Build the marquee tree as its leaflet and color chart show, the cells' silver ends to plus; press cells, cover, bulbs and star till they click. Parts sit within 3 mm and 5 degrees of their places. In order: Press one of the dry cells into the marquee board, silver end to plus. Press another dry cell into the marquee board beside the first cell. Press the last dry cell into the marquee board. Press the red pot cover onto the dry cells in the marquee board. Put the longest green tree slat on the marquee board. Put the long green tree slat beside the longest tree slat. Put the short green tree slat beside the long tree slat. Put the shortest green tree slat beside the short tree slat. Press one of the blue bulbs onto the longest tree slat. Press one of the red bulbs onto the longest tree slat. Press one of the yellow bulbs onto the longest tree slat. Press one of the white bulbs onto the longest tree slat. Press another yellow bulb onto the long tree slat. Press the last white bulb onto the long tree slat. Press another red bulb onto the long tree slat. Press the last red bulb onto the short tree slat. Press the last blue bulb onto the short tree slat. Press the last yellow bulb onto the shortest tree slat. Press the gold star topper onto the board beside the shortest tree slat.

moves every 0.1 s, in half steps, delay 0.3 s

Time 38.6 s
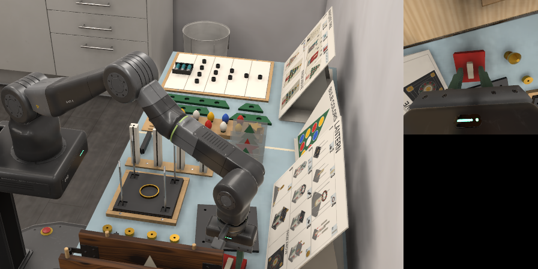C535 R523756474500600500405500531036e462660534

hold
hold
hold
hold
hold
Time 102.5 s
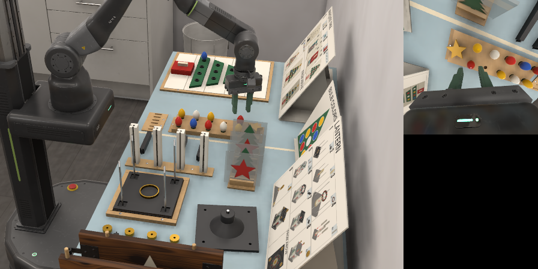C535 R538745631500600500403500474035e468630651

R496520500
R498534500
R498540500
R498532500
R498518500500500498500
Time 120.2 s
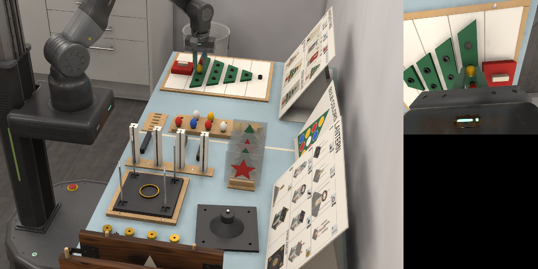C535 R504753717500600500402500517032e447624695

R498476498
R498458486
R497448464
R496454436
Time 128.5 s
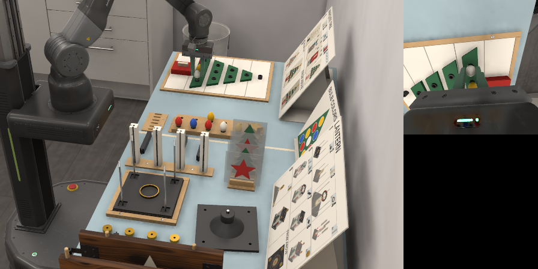C535 R502752703499600501402499517023e447620688

hold
hold
R498508496
R498496496
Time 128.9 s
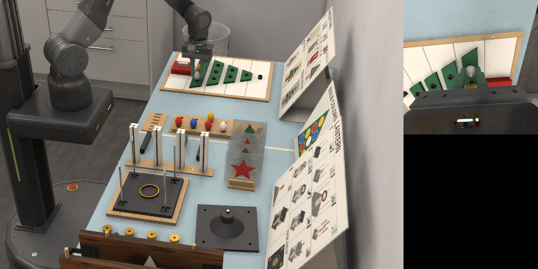C535 R501753704500600501401500517023e448621688

R498492496
hold
hold
hold
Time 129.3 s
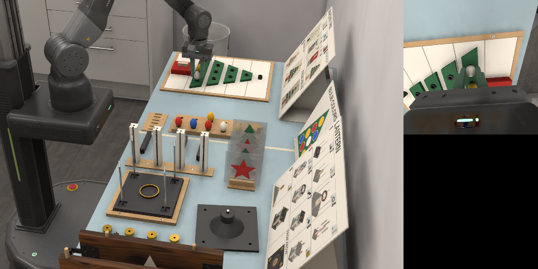C535 R501753704500600501401499517022e447621688

R498492498500500500510
hold
hold
hold
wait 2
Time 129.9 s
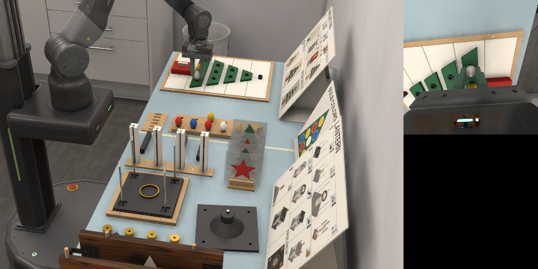C535 R502753704500600501401500517028e447621688

R498490498
R498474498
R500458484
R505448462
R510454434
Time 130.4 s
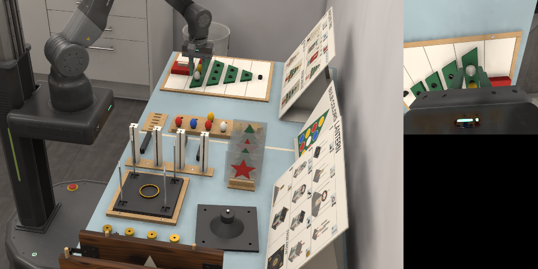C535 R502752703499600501402499517032e446620687

R514474408
R519492392498500500503
R519502386
R517506388
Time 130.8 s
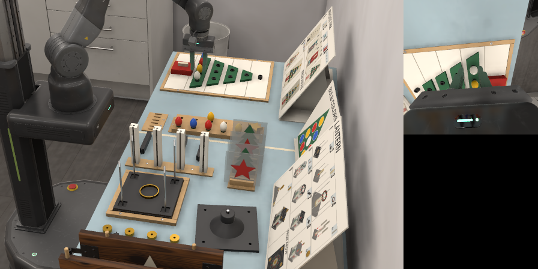C535 R502743698500600501401499517032e442615681

R517508388
R517510388
R519510388
R519508390498500498500
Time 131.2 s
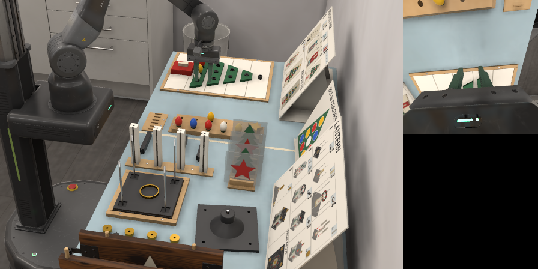C535 R507742672499600501402499517035e445615670

R517506396
R512506414
R508504440
R505500468
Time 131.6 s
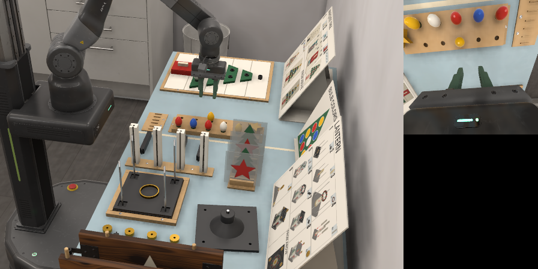C535 R512744648500600501402500517035e450617659

hold
R498500498
R498500500
hold
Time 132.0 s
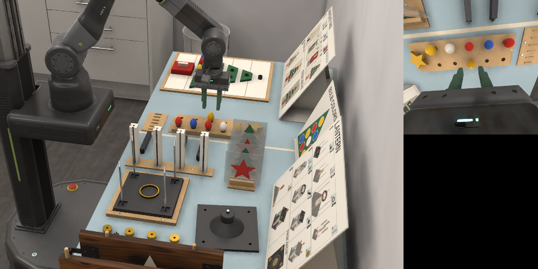C535 R514745635500600501401500517035e453618653

hold
hold
R498498502
hold
R498500502
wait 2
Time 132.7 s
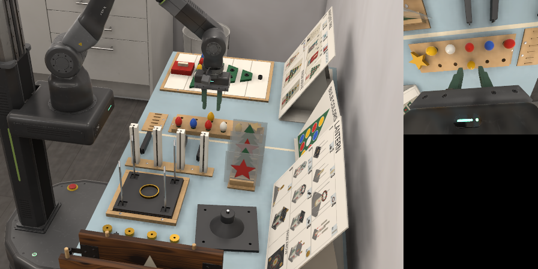C535 R514745635500600500401500517035e453618653

R498508502
R498520504
R498532502
R498536500
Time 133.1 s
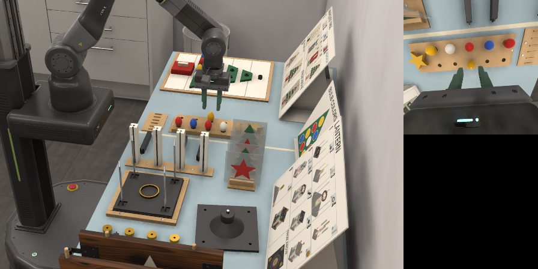C535 R514745635500600500401500517035e453618653

R498530500
R498520500
R498508500
hold
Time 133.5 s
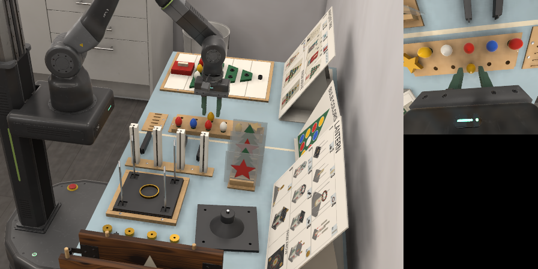C535 R514753635500600500401500517035e458621653

hold
R498498500500500500464
hold
R500500500
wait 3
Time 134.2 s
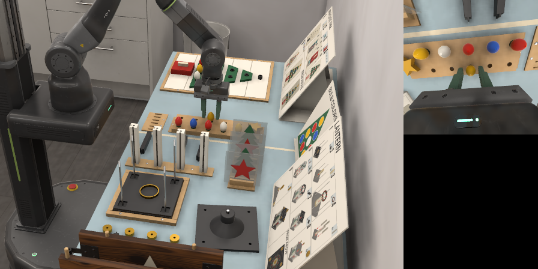C535 R514754635500600500401500517035e459623653

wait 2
R498482500
R498462504
R499444524
R503438548
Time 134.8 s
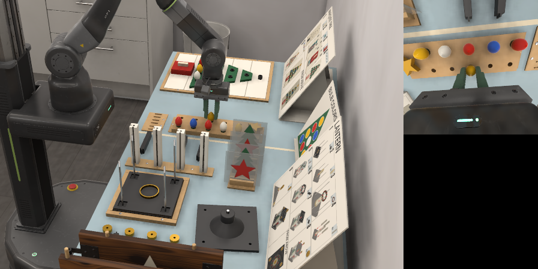C535 R514755635500600500401500517022e460623653

R506450576
R507468598
R507482610
R507488612
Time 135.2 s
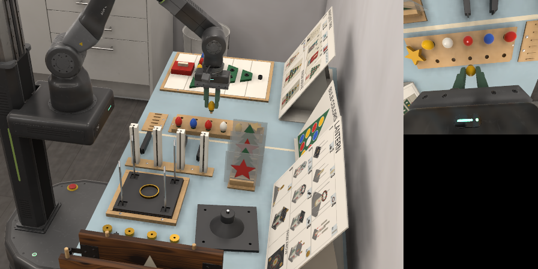C535 R514744640500600500402500517022e453618656

R507490612
R507490610
R507490610
R509492610
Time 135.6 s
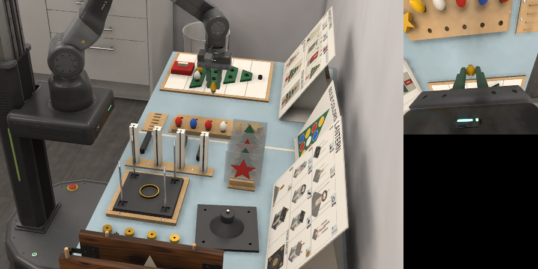C535 R516739663500600499401500517022e449616666

R509492610
R507490610
R507490610
R507490610
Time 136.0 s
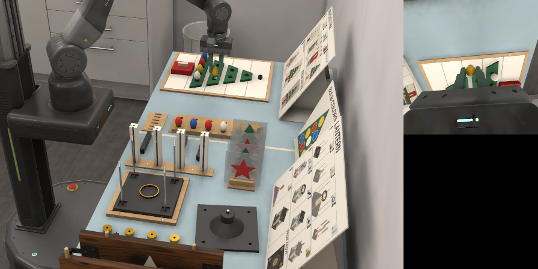C535 R518738687500600499401500517022e449618677

R507494610
R507500606
R508516596
R506532578
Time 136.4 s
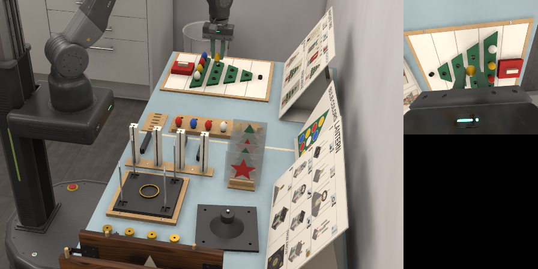C535 R520736711500600500401500517022e449622688

R503538546
R500532518
R498516502
R498506498
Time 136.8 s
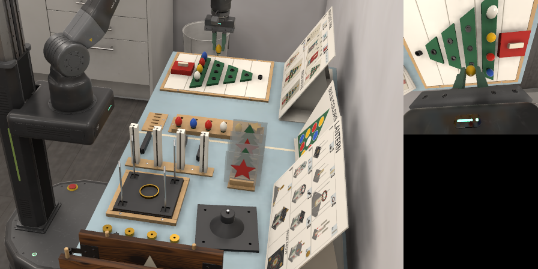C535 R522739732500600499402500517022e452629699

hold
hold
hold
hold
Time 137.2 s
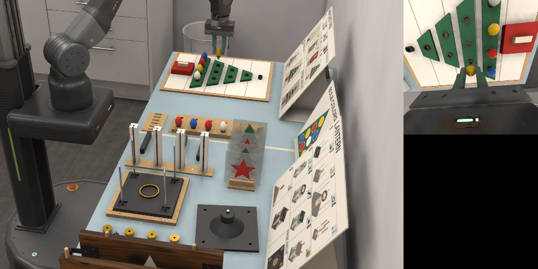C535 R522744735500600500401500517022e454632702

R498496498
R498496496
hold
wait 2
R496510500
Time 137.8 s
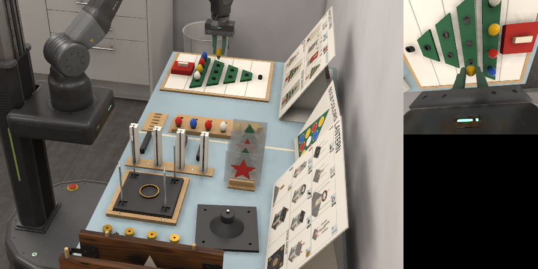C535 R522744735500600500401500517022e454632702

R496522500
R496528500
R498528500
R498524500
R498520498
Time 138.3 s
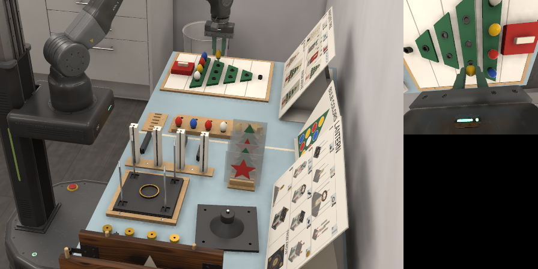C535 R522747735500600500402500517022e455633702

R498516498
R498516498
R498520498
R498524498
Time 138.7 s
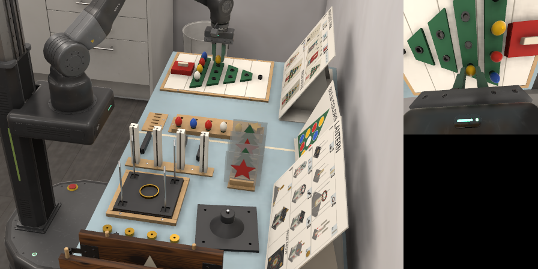C535 R522752735500600500401500517022e456636704

R498524498
R498522498
R496508498
R496496498
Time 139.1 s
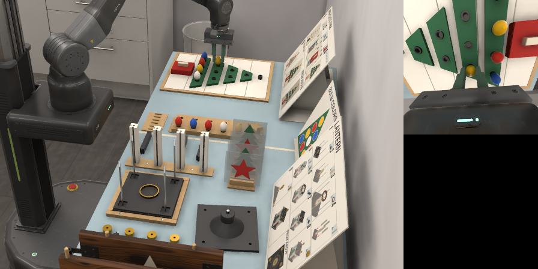C535 R522753735500600500401500517023e457636704

R496492498
hold
hold
hold
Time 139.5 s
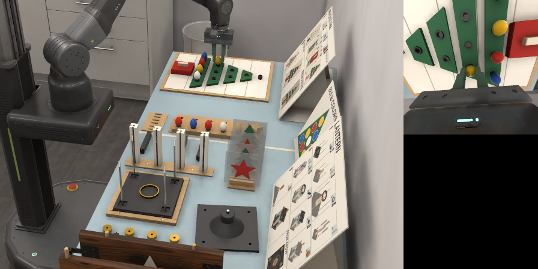C535 R522753735501600500402500517022e457636704

R498492498500500500510
hold
hold
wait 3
R498492498
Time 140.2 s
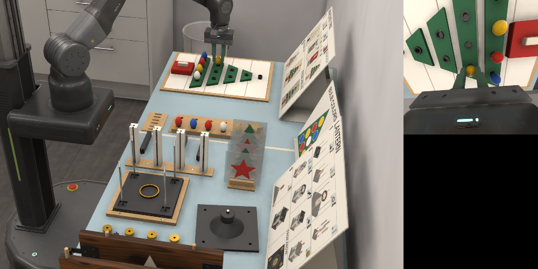C535 R522753735500600500401500517022e456636704

R498476498
R498458486500494500500
R499446466500486500500
R500452438500476500500
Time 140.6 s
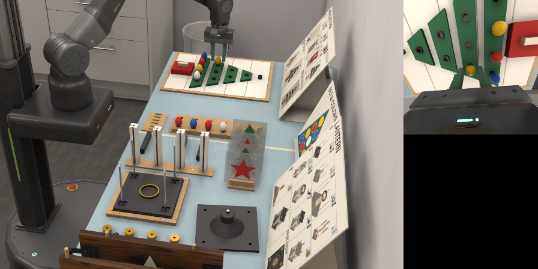C535 R522752735500600500401500517032e456635704

R498468412500466500500
R499488396500460500503
R501498390500458500500
R501502388498456500500
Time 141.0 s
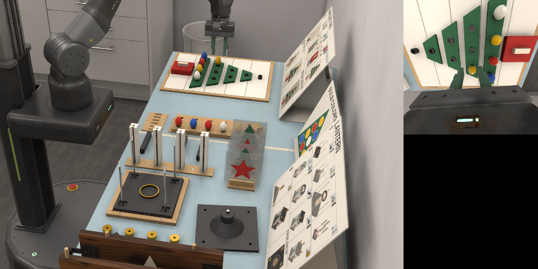C535 R522742728500600500400500507032e453629698

R499502388498456500500
R499504390500458500500
R501504390500458500500
R501504390498456500500
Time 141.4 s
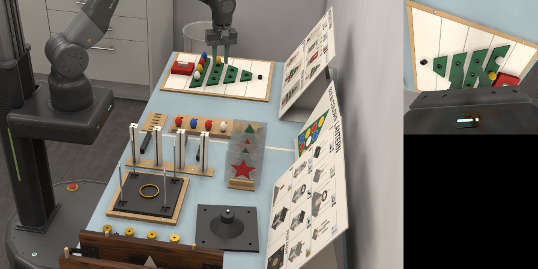C535 R523741708500600501402500480032e453624686

R501502390498456500500
R499502390500458500500
R501504390500458500500
R499504390498456500500
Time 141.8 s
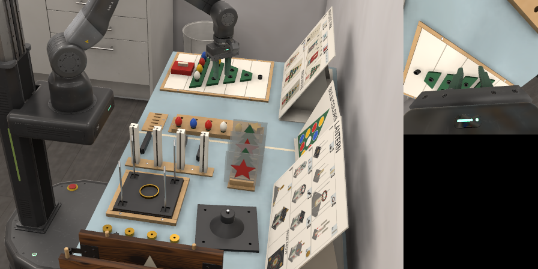C535 R523742681500600500416500446035e454621675

R499504390498456500500
R501504390498456500500
R501504390498456500500
R501504394500458500500
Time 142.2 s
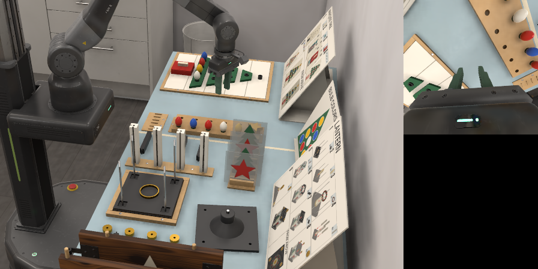C535 R524743657500600501437500422035e456621664

R501502400500460500500
R500502416498468500500
R499502442498478500500
R499500470498488498500
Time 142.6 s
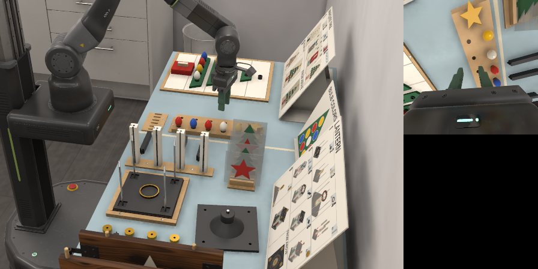C535 R524744634500600501465500406035e459622652

hold
R498498498500498500500
hold
hold
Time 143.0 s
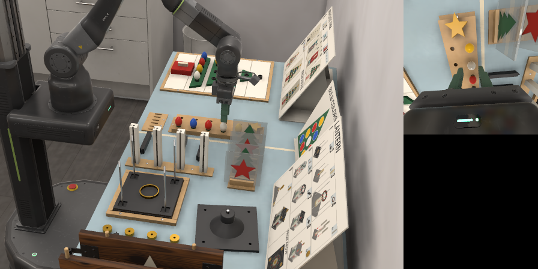C535 R525745620500600500483500402035e460624646

hold
hold
R498500502
R498500504
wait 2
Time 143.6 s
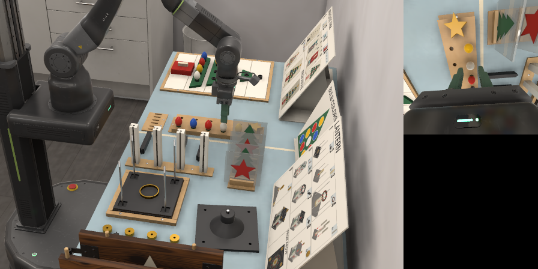C535 R525745620500600500483500401035e461624645

hold
R496508502
R494520502500502500500
R494532502
R496538500
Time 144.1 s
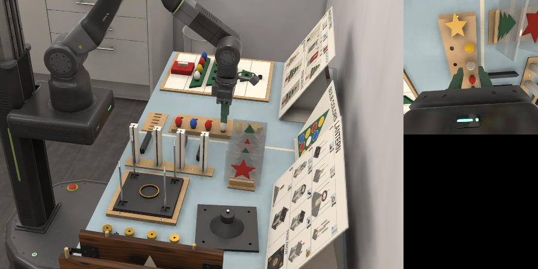C535 R525745620500600500483500401035e461624646

R498532500
R498520500
R498510502
hold
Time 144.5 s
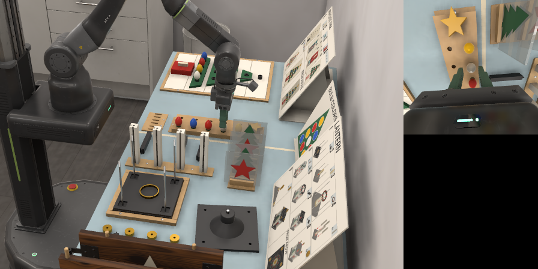C535 R524751621500600500483500402035e464627645

R498498500
R498498500500500500464
hold
hold
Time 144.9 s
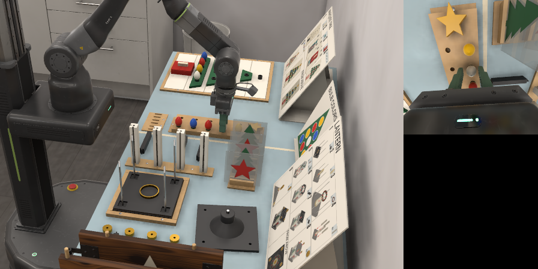C535 R524755621500600500483500402035e465628645

hold
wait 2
R498482500
R498462504
R497444524
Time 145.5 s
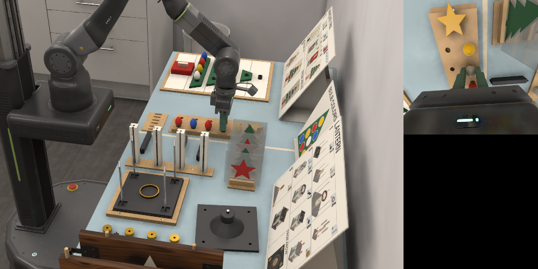C535 R524755621500600500483500402023e465628645

R497438548
R496450578
R495468600
R495482610
